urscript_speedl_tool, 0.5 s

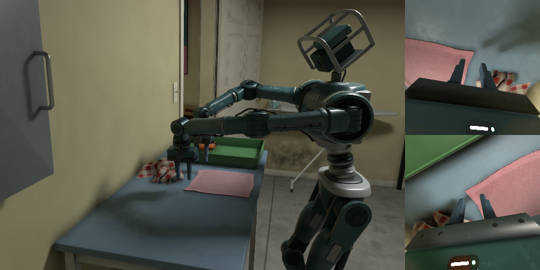R 5 500 1511, 2 99 -14, 90 -8 -42, 35. L -64 498 1287, 6 99 12, -97 2 25, 34. Base. Camera 561, 0 25 97, 100 -2 0

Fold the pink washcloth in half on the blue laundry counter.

speedl(in_tool([-0.009, -0.013, 0.000, -0.02, -0.01, -0.30]), a=5) # right
rq_move(175) # right
speedl(in_tool([-0.005, 0.003, 0.000, 0.07, -0.01, 0.01]), a=5) # left
rq_move(169) # left
set_base([0.000, 0.000, 0.000])
